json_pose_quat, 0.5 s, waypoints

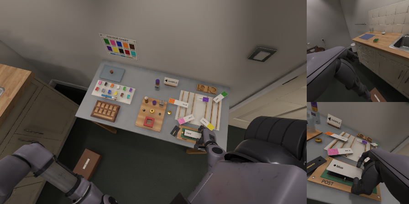R 84 -309 41, 19 8 -98, 37 -93 -1, 18, tips 16 23 109, 23 68 109, 5 45 63, -12 43 56, -28 41 51. L 509 394 335, 40 14 -91, 12 -99 -10, 96, tips 15 12 123, 26 -105 124, 5 -106 125, -16 -106 122, -40 -102 103. Base. Camera 200 -40 887, 26 -26 -93, -71 -71 0
{"right": {"position": [0.084, -0.309, 0.041], "rotation": [0.023, -0.977, -0.186, -0.103], "gripper": 0.018, "thumb": [0.016, 0.023, 0.109], "index": [0.023, 0.068, 0.109], "middle": [0.005, 0.045, 0.063], "ring": [-0.012, 0.043, 0.056], "little": [-0.028, 0.041, 0.051]}, "left": {"position": [0.509, 0.394, 0.335], "rotation": [0.061, -0.975, -0.050, -0.206], "gripper": 0.096, "thumb": [0.015, 0.012, 0.123], "index": [0.026, -0.105, 0.124], "middle": [0.005, -0.106, 0.125], "ring": [-0.016, -0.106, 0.122], "little": [-0.040, -0.102, 0.103]}, "base": [0.000, 0.000, 0.000]}

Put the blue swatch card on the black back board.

{"right": {"position": [0.086, -0.311, 0.033], "rotation": [0.037, -0.978, -0.178, -0.101], "gripper": 0.003, "thumb": [0.016, 0.027, 0.107], "index": [0.023, 0.062, 0.107], "middle": [0.005, 0.044, 0.064], "ring": [-0.012, 0.043, 0.057]}}
